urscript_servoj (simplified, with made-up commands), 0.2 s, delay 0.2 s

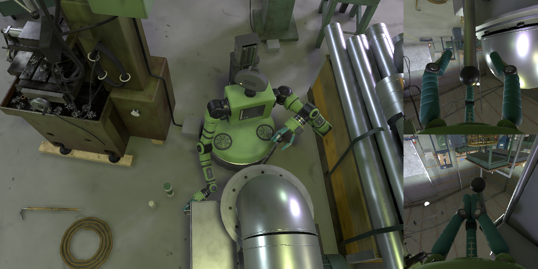R joints 18 22 -22 51 -75 -71 92, 520 -524 276, 44 -90 7, 81 36 -47, 2. L joints 89 28 -28 111 89 -86 41, 435 15 836, 42 -81 -41, 76 56 -34, 74. Torso joints 209. Camera 1004 -455 2234, -45 7 -89, 21 98 -3
right: servoj([0.3097, 0.3815, -0.3888, 0.8847, -1.3084, -1.2323, 1.6026])
right: rq_move(249)
left: servoj([1.5564, 0.4853, -0.4813, 1.9300, 1.5537, -1.5087, 0.7237])
left: rq_move(70)
set_torso([0.209])

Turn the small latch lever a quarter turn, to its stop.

right: servoj([0.1685, 0.4271, -0.3551, 1.1136, -1.2660, -1.2552, 1.5169])
right: rq_move(223)
left: servoj([1.5623, 0.4809, -0.4844, 1.9224, 1.5544, -1.5117, 0.7250])
left: rq_move(173)
